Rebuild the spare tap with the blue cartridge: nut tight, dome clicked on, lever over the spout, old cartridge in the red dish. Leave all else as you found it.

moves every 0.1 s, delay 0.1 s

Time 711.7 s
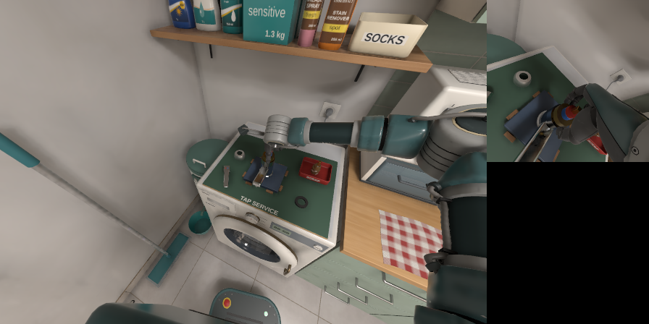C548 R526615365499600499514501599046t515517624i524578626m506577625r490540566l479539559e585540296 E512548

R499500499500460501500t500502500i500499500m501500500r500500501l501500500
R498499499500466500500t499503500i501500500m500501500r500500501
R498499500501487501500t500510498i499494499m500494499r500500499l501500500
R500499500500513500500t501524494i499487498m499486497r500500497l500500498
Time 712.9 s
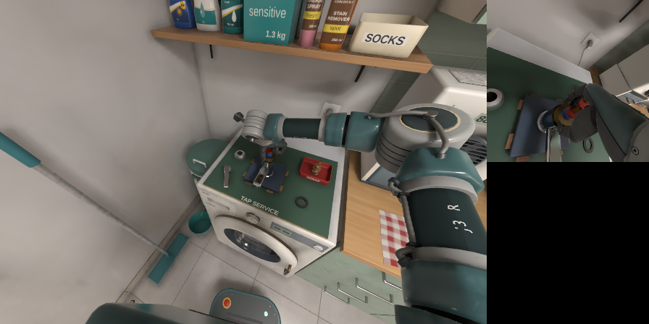C548 R526615365499600500583501556040t515521624i524575625m506575625r491540559l479539553e573544303 E512548

R501499499500556500500t502523494i499490498m500490497
R501499498499556500500t502522495i499491499r499501499l500501499e457513510
R500499498499556500500m500491498r499501499
R500499498500554499500t503524494m499490498l500501499
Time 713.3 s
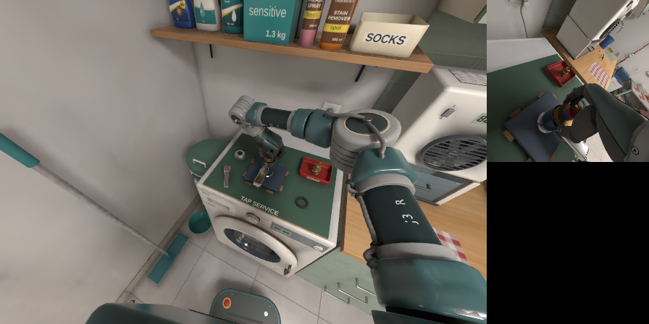C548 R526615365499600500597501476040t515520624i524575625m507575625r490541557l479541552e555550308 E512548

R500499498500537500500m499490497r500501499e470509503
R500499497500515500500t503526493i498490498m500489497r500501499
Rt503527493i498489498m500488497r500502499
Rt502527492i498488497m500488496
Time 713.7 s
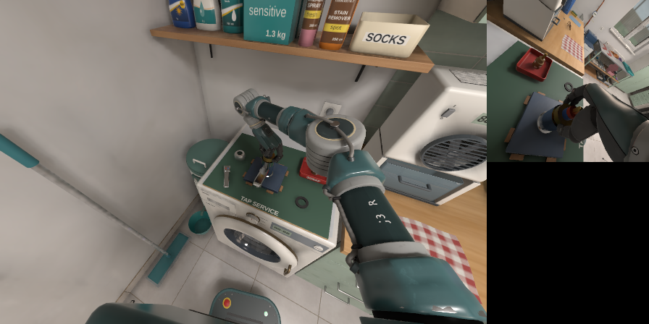C548 R526615365499600500577501437040t516520624i524575626m506575625r490542556l478542551e544553309 E512548

R500499498t502524494i499490498m499490497
Rt500510498i500496499m500496499r500499500
Rt500499500i500501500m500501500
Rt500499500i500501500
Rt500499500i500502500m500502500
Rt500499500i500502500m500502500
Rt500496500i500504500m500505500r500500501l500500501
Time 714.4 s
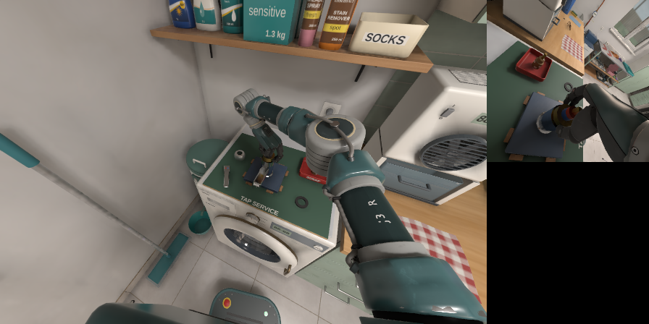C548 R526615365499600500578501437045t516517624i524577625m506577625r490542556l478542551e543553309 E512548

Rt499493500i500505500m500506500r500499502l500499501
Rm500504500r500499506l500498505
Rt499497500m500501500r500499504l500499503
Rl501499505
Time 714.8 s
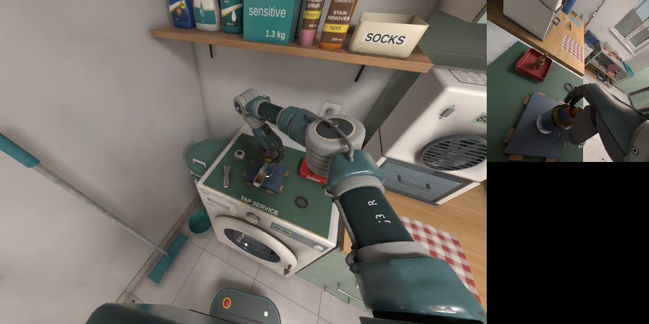C548 R526615365499600500578501437057t515510625i524582625m506583625r490541560l478540554e543553309 E512548

R499499498500497500500t500501500r500500502l501499504
R499499498500492500500l501499504
R500500498500478500500i499500500r500500502l500500502e516499499
R500500499500462500500r500500502
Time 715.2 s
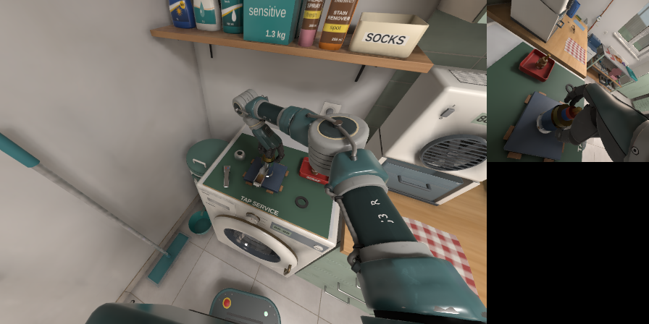C548 R526615365499600500583501445056t515511625i524582625m506582625r490541563l479539559e545553309 E512548

R500499499500455500500r500500502
R500499499500454500500r500500502
R500499499500453500500
R499500499500454501500
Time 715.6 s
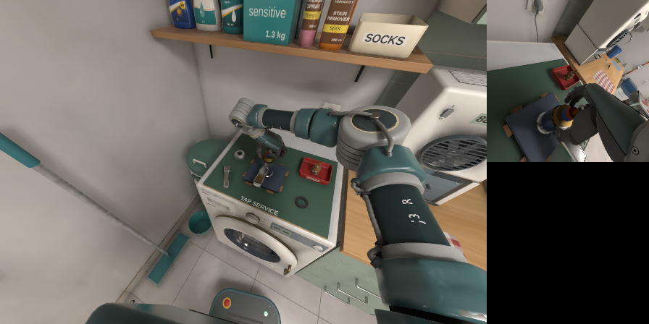C548 R526616365499600499600501509056t515511625i523582625m506582625r490541565l479539559e557548308 E512548

R499500498500469501500
hold
hold
Rt500501500i500498500m500498500
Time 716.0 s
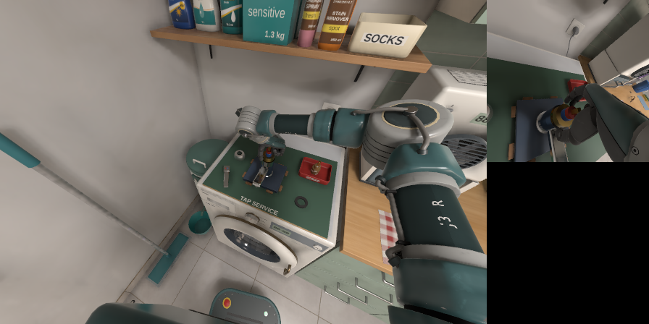C548 R526615365499600499590502544056t515511625i523582625m506582625r490541566l479539559e566543305 E512548

R499499499500500500500t500507500i500493500m500493500
Rt500504500i500496500m500495500
Rt500512499i500495500m500495499r500500499l500500499
Rt500502500m500497500r500499501l501500500
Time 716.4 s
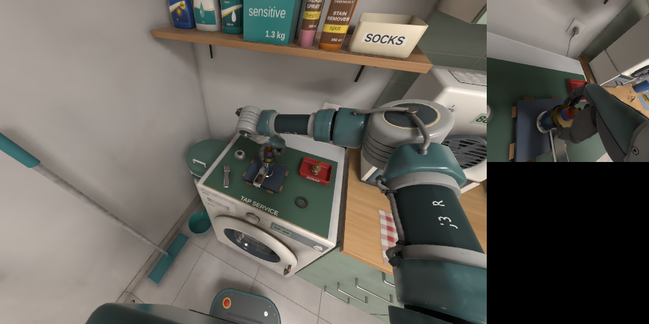C548 R526615365499600499590502544047t515516625i523577625m506577625r490541566l479539559e567543305 E512548

Rt500498500i500495500m500495500
Rt500509498m500496499r499500500
Rt502525494i499490498m500491497r500500497l500500498
Rt503538488i499484496m499486495
Ri498483496m499485495r500500497l501500497
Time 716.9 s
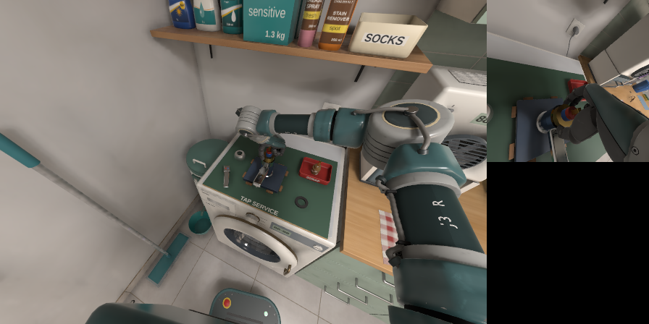C548 R526615365498600499590502544041t515518624i523574625m506574625r490540565l479539559e567543305 E512548

Rt503537488i498481495m500483494r500500497
R499499500500503500500r500500497l501500498
R499499499500509500500t503534490i498483496m500485495r500500497l500500498
R499499499500522499500t503531491i498485497m500487496r500500497l500500498
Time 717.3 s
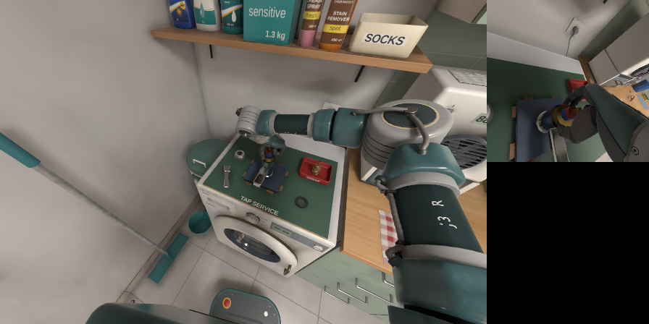C548 R526615365499600499591502543039t515519624i524574625m506573625r490540561l480539556e566544305 E512548

R499499499500537499500t503527493i498487497m499488497l500500498
R499499499500545500500t503523495i499489498m500490498r500501498l500501498
R499499499500547500500t503521496i499490498m500491498
R499499499500547499500t503519496i499491498r499501498l500501499
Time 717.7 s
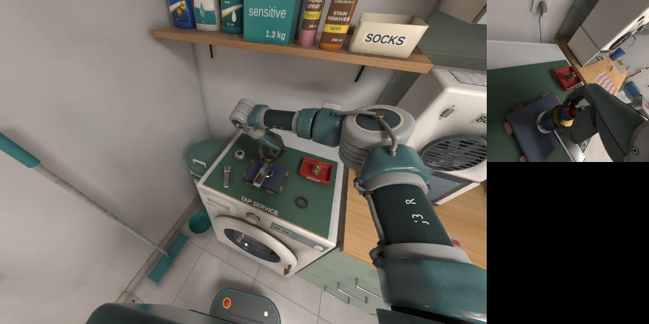C548 R526615365498600499600502495040t514519624i524574625m506574625r491540558l479540553e557548308 E512548

R499499499500545499500t505518497i498492499m500492498r499501499l500501499
R499499499500531500500t505519496e474508502
R499499499t506523495i498489498m499490497r500502499l500501499
R499499499501502500500m499489497
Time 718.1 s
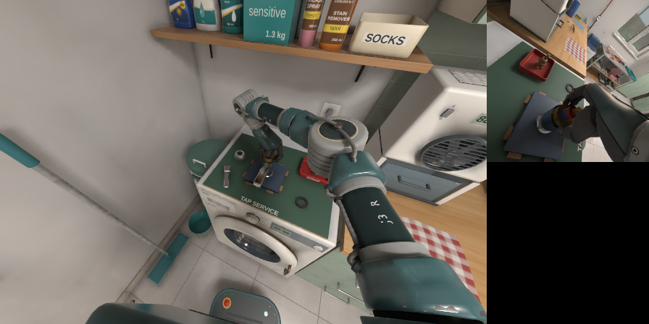C548 R526616365498600499579501439040t513519624i524574626m507574625r490541557l478541552e544554309 E512548

Rt507523495i498488497m499488496
hold
hold
Rt507525494i498487497
R500499498500496499500t504515497i498492499m500493498
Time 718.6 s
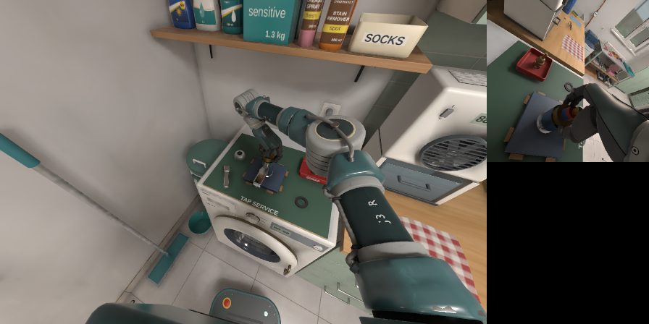C548 R526616365498600500578501438040t513519624i524574625m506574625r490543556l478542551e543554309 E512548

R500500498500484499500t501503500i500499500m500499500e510500500
R500499499500470500500t499499500i500501500m500501500
R500499500500457501500t498499500i500501500m500502500
R500500500500449500500t499498500i500501500m500502500
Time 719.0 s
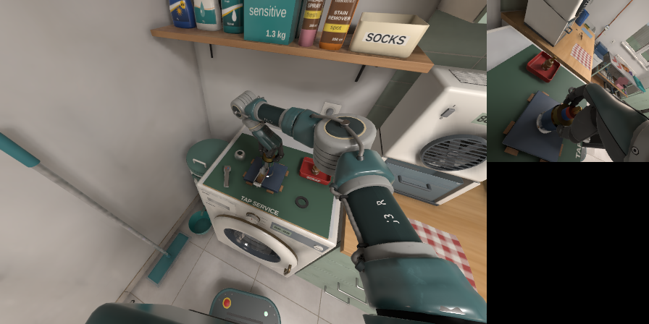C548 R526615365499600500591501458043t515518625i524576626m505575625r490543556l478542551e549552309 E512548

R500500498500446500500t499498500i500502500m500502500
R500500498500445500500t500493500i500507500m500506500r500499502l500499502
R499499498500445500500t501494500i500506500m501505500r500499504l500499503e542490486
R499500498500445500500t501497500m501504500r500497505l501497504
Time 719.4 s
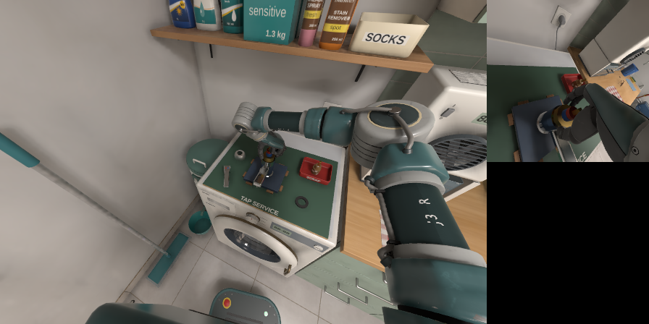C548 R526615365499600500594501535050t513514625i524579626m505579625r490542557l478541551e564543305 E512548

R499499499500445501500r500499506l501499505
R499500499500445501500t501506500i500495500m500495500r500500506l501499506
R499500498500445501500t501511500i500489500m500489500l500500504
R499500498500448501500t501507499i499497499m500497499
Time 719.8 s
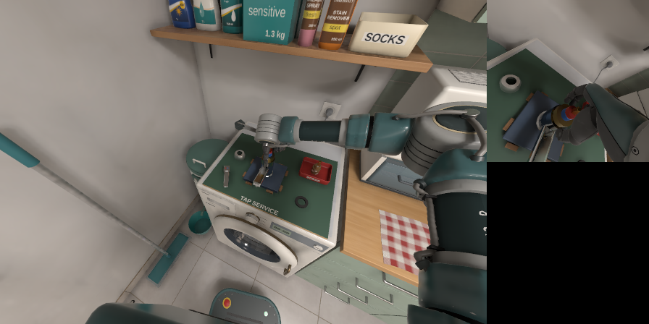C548 R526615365499600499537501593054t514512625i524581626m506581625r490540564l479539558e583541297 E512548

R499499499500455501500t501519497i499492499m500492498r500500498l500501498e521495484
R498500499500462501500t502529492i498485497m500487496r500500497
R498499500501473501500t502532490i498480496m500483495r500500497l501500497
R498499500501497501500t502534488i498479495m500481494r500500497l501501498
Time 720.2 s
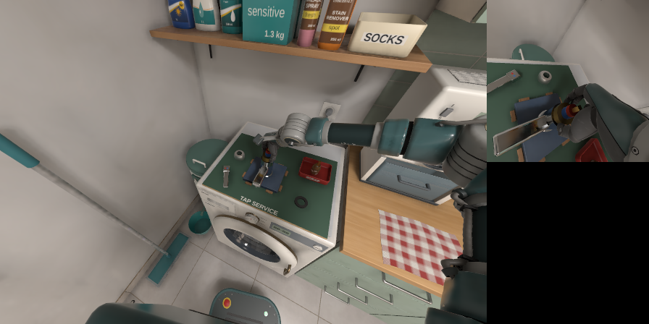C548 R526615365500600499469501595040t516521624i524577625m506576625r490541564l479540558e592540290 E512548

R497499499500522500500r500500497l501501498
R497499499499541499500r500500497l500500498e486507512
R498499500500552499500t505532489i498482496r500500497l500500498
R499499500501556500500t506529491i498484497m500484496l500500498
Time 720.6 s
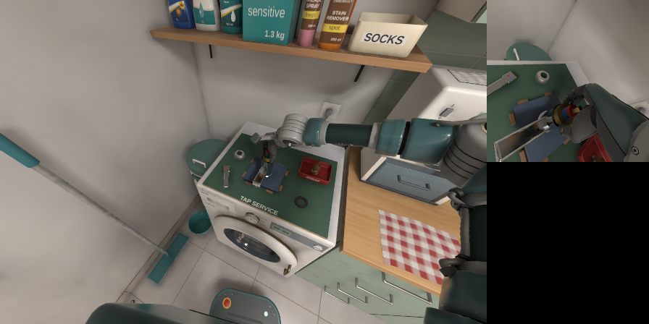C548 R525615365499600499491501600039t512522624i524575625m506575625r490541560l479540555e590541292 E512548

R500499500501557499500t508525493i498487497m499486496r500501497l500501498
R501499500500558499500t512521495i497490498m499488497l500501498
R499499500500557499500t515517497i497492499m499491498l500501498
R496498501500556499500t517512498i497494499m500496499r499501499
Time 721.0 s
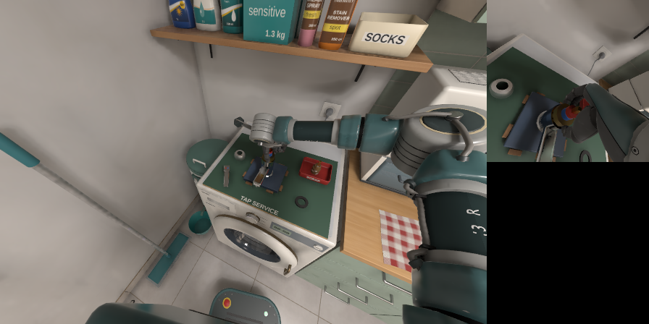C548 R526615365499600500568501574036t505522623i525574625m506572625r490541557l479541552e576543301 E512548

R494498503500556500500t510507500i499497500m500501500
R495499505500557500500t510504500i500499500m500503501r500502499e453513513
R498500503499557499500t507506500r500501500e454512509
R499499500499556499500t506512498i499495499m500493498l500500501
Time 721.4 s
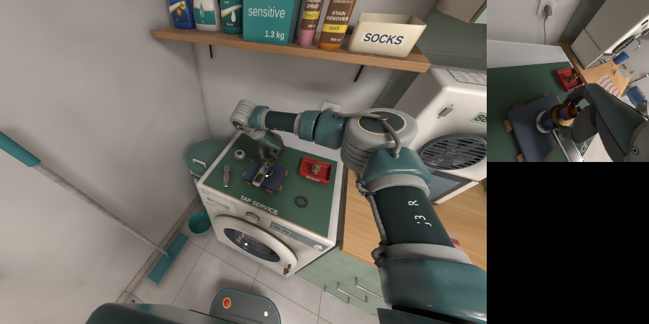C548 R526615365498600500600502499040t508520624i524575625m506574625r490542556l478542551e557549308 E512548

R499499497500549500500t503520496i499491499m500487496r500500501e464514504
R498499497500528500500t503528492i498487497m500483494
R499499498501510500500t506529492i498486497m499483494l501500500
Rt508526493i498487497m499484495r500500499
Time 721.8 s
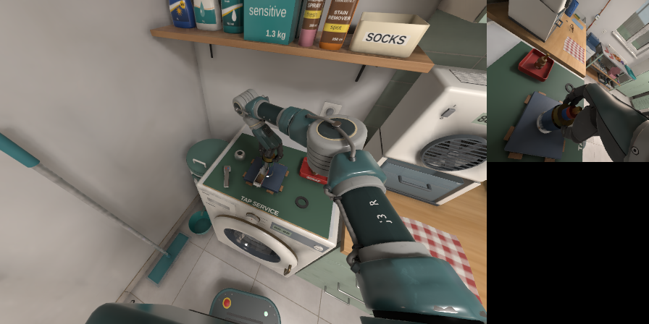C548 R526615365499600499579500438038t506521623i525575625m507575625r490543557l478542552e543554309 E512548

Rt509525494i498489498m499485496l500500499
Rt506517497i498493499m500491498
Rt501504500i499498500m500498500r500500501l500500501
Rt500499500i500501500m500501500r500500501l500500501
Rt500499500i500501500m500501500
Rt500499500i500502500m500502500
